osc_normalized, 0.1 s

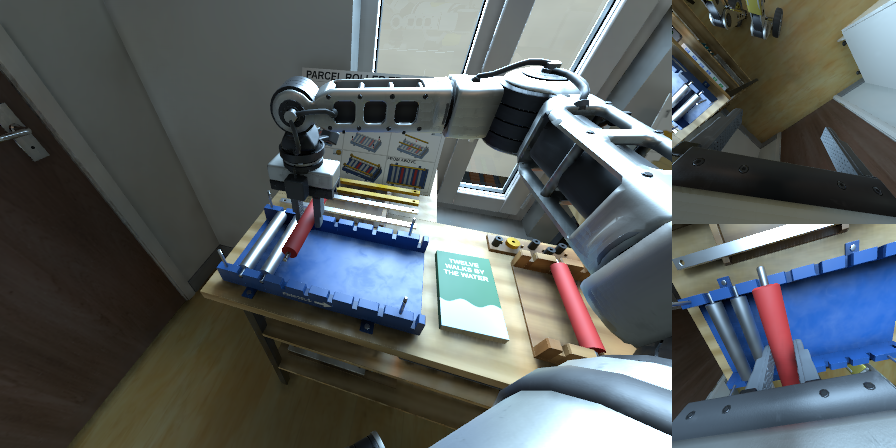R 467 -124 121, -1 0 -100, -64 -77 1, 27. L 360 330 340, 0 0 -100, 0 100 0, 110. Base. Head -23 44. Camera 116 -32 447, 67 -28 -69, -39 -92 0

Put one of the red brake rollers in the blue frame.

[0.008, 0.014, -0.048, 0.000, 0.000, 0.000, 1.00, 0.000, 0.000, 0.000, 0.000, 0.000, 0.000, -1.00, 0.000, 0.000, 0.000, 0.000, 0.000]
